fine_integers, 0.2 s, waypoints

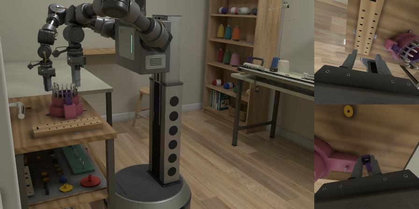R 525 -212 88, 0 0 -100, 33 -94 0, 23. L 473 240 212, 0 0 -100, -2 -100 0, 55. Base. Camera 807 1631 531, -45 -85 -29, -88 47 2
52522,-21178,8812,30956,5249,0,2307,47271,24008,21239,31395,-366,60,5487,0,0,0

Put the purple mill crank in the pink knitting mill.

51138,-19469,9395,29666,10286,2,1353,47272,23983,21232,31398,-365,62,5487,21,-1,-4
